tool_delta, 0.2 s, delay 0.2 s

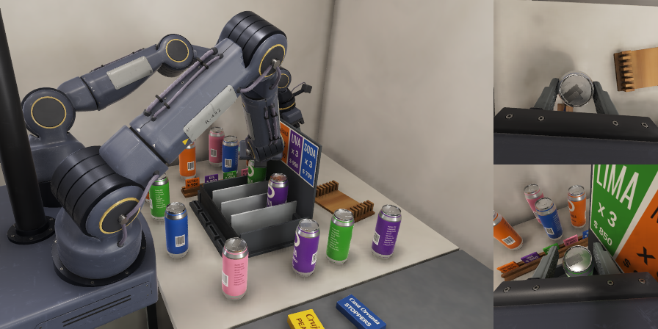R 49 497 1056, -4 53 85, 100 1 5, 55. L 177 508 1206, 35 93 14, 37 0 -93, 52. Base. Camera 1467, 2 45 89, 100 -4 0

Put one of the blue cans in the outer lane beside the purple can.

R508502428500488500501 L519501398507500482494 B500500500
